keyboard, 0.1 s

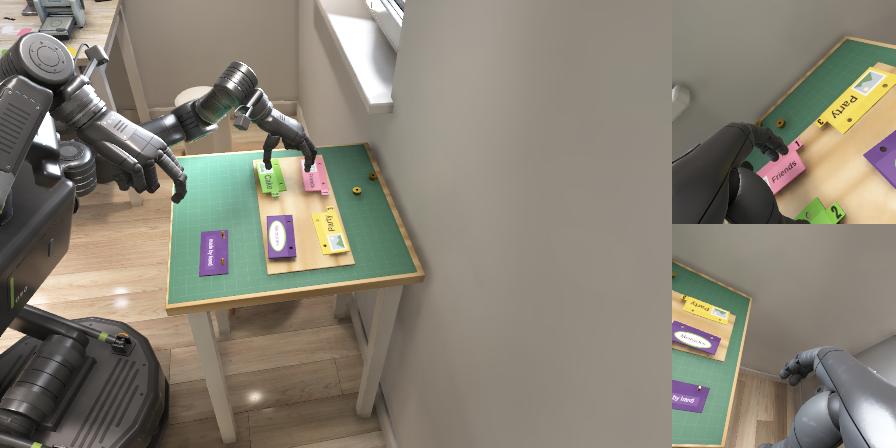R -267 502 575, 0 100 0, 99 0 -17, 74, tips 15 2 124, 23 92 126, 7 91 125, -10 41 66, -21 39 60. L -74 687 890, 0 100 0, -100 0 -5, 75, tips 15 -2 124, 23 -92 126, 7 -92 125, -10 -40 66, -21 -39 60. Base. Camera 1563, 4 70 71, 100 -6 0

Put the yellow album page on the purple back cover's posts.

L> d15 f2 s18 q1
